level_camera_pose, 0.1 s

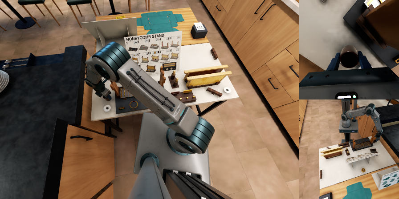R -323 763 366, 0 100 0, 86 0 -51, 50. Base. Head 8 66. Camera 1598, 0 91 41, 100 0 0
R419691342500600500586500449050 B500500500 E500500

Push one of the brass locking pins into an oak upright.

R417690343500600500586500449042 E499499
